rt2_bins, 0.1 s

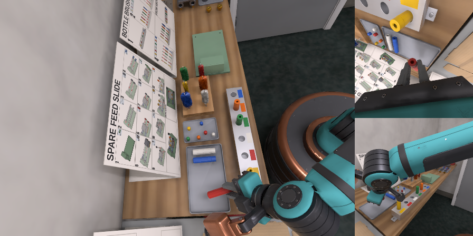R 656 89 104, 44 -40 -80, -10 87 -49, 19. Camera 709 144 731, 3 -46 -89, -94 29 -18

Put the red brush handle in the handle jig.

0 121 122 132 116 152 142 255
